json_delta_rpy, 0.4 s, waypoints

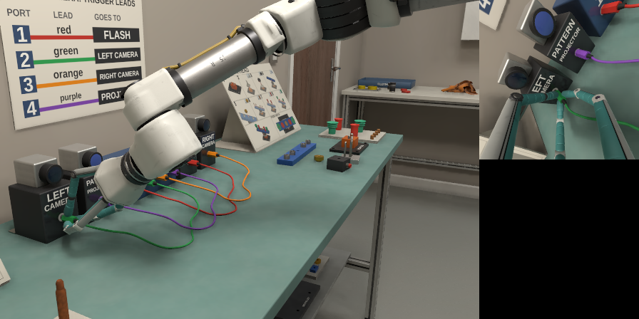R 716 246 45, 78 24 -58, -56 -17 -81, 9, tips 0 -8 197, 9 7 200, -9 8 199. Base. Camera -27 539 371, 68 -67 -28, -70 -71 0

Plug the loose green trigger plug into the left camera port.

{"arm": {"position": {"x": 14.2, "y": 2.8, "z": -2.1}, "rotation": {"roll": -0.1, "pitch": 0.0, "yaw": 0.0}, "grip": 0.23, "thumb": {"thumb_x": 0.0, "thumb_y": 26.2, "thumb_z": -11.1}, "index": {"index_x": -35.9, "index_y": -23.5, "index_z": -21.5}, "middle": {"middle_x": 34.6, "middle_y": -23.3, "middle_z": -20.3}}, "base": {"forward": 0.0, "left": 0.2, "turn_left": 0.0}}
